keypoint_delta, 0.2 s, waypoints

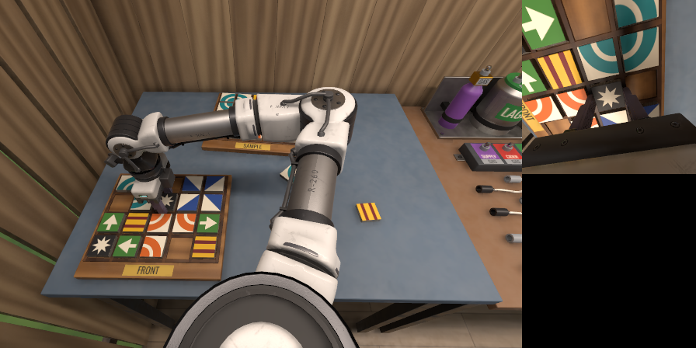R -248 557 351, 0 100 1, 1 -1 100, 49. Base. Head 0 52. Camera 595, 0 79 62, 100 0 0

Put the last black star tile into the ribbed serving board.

R500504500500500510500500490 B500500500
